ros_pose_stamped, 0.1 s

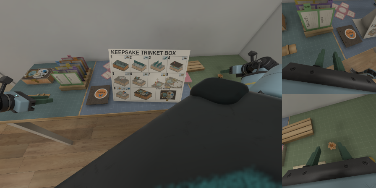R 273 -844 74, 59 -33 -73, -49 -87 0, 55. L 660 184 120, 34 -60 -73, -87 -49 0, 27. Base. Head -34 53. Camera 159 -42 537, 50 -34 -80, -56 -83 0
right_pose: {position: {x: 0.2727, y: -0.8443, z: 0.0743}, orientation: {x: 0.900, y: -0.237, z: 0.354, w: 0.093}}
right_gripper: {position: 0.0553}
left_pose: {position: {x: 0.6597, y: 0.1840, z: 0.1195}, orientation: {x: 0.803, y: -0.469, z: 0.318, w: 0.185}}
left_gripper: {position: 0.0267}
base: {forward: 0.0000, left: 0.0000, turn_left: 0.000}
head: {pan: -0.600, tilt: 0.921}

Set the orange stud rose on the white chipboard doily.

right_pose: {position: {x: 0.2679, y: -0.8495, z: 0.0573}, orientation: {x: 0.900, y: -0.237, z: 0.354, w: 0.094}}
left_pose: {position: {x: 0.6596, y: 0.1840, z: 0.1184}, orientation: {x: 0.803, y: -0.469, z: 0.317, w: 0.185}}
base: {forward: 0.0000, left: 0.0001, turn_left: 0.000}
